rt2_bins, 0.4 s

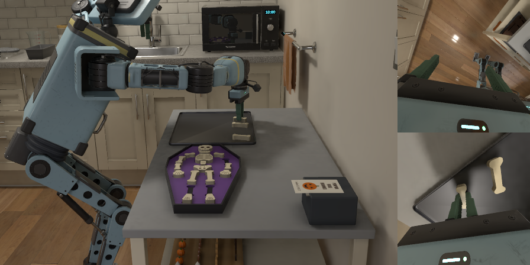R 633 -159 24, 1 -1 -100, -69 -73 0, 11. L 376 441 321, 0 0 -100, 0 -100 0, 110. Base. Camera -89 -1840 555, 29 91 -31, 95 -31 -3

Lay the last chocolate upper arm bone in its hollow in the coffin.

0 124 120 149 128 128 122 236 128 128 128 128 128 128 0 128 128 128
